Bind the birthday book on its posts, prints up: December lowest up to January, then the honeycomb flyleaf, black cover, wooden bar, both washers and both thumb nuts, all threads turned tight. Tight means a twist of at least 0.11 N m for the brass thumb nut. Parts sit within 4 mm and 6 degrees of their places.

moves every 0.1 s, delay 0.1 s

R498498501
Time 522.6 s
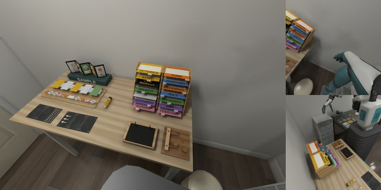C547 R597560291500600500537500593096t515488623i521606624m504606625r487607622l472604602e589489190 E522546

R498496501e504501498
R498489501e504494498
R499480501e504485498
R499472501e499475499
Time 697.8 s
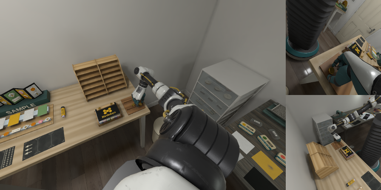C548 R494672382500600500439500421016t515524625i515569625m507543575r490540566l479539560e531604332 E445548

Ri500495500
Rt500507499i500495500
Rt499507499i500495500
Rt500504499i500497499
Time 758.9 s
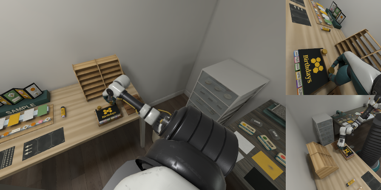C548 R446658374500600500420500560008t513530624i515563625m506544567r490540560l479540554e521626306 E445548

R500499498500558499500
R499499498500558499500m500500497r500501497l500501498
R499498497501558499500
R499498497501558499500
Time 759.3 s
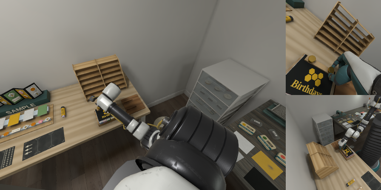C548 R446658374499600499475501597008t515530624i515563625m506544564r490541557l479540552e505629294 E445548

R498498498500558499500t503517495m500501499r499501499l500501499
R498498498500558499500
R498498499500558499500
R498498498500558499500
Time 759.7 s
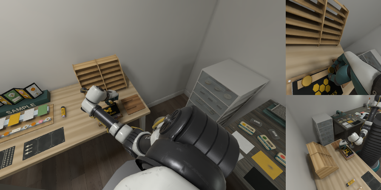C548 R446658374499600500551501586008t514530624i515562625m506544563r490542556l478542551e487623296 E445548

R498497499499556499500
R499497499499540499500
R499497499499520499500
R500497498500505499500
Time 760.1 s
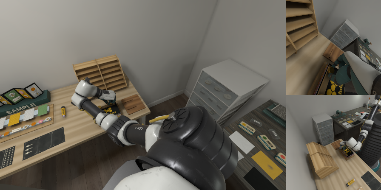C548 R446658374499600500593501538008t514530624i515562625m506545563r490542556l478542551e477612304 E445548

hold
R500497499
R499497499500498500500t503511497i502490497r500501500
R500497499500495500500t500502500i500498500r500501500
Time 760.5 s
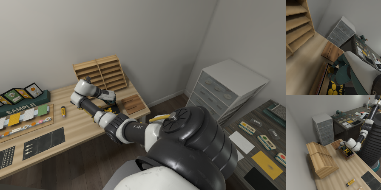C548 R446658374500600500593500538008t514530624i515562625m506545563r490542556l478542551e476612304 E445548

R500497499500487500500t500498500i500502500r500499500
R500498499500475500500t500496500i500503500r500499500
R500498499500463500500t500495500i500505500m500500502r500499501l500499501
R500499498500453500500t500495500i500505500m500499505r500500504
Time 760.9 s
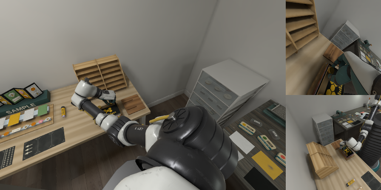C548 R446658374500600500581500558013t514527624i515566626m506545563r490542556l478542551e482618299 E445548

R501498498500447500500t501498500m500499504r500499503l501498505
R501498499500445500500i500501500m500499507r500499506l501499504
R501498500500445500500m500500505l501498504
R500499499500444500500m500500505r500500504l500500504
